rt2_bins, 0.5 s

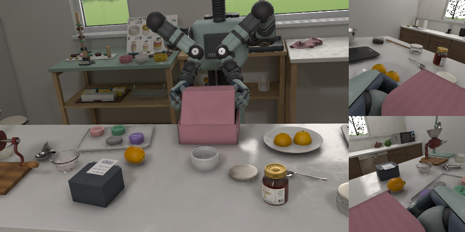R 613 -109 116, 73 39 -56, 47 -88 1, 2, tips 12 27 104, 17 41 105, 4 42 104, -11 46 101. L 609 88 114, 75 -37 -55, -44 -90 1, 2, tips 13 -29 104, 18 -46 106, 4 -42 104, -10 -45 101. Base. Camera 1956 162 655, -90 -21 -39, -18 98 -10

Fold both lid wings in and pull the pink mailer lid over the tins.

0 128 128 128 128 128 129 244 128 118 130 128 134 130 128 130 128 128 129 128 128 128 128 128 128 128 255 129 129 129 128 128 128 128 128 128 128 127 129 128 128 128
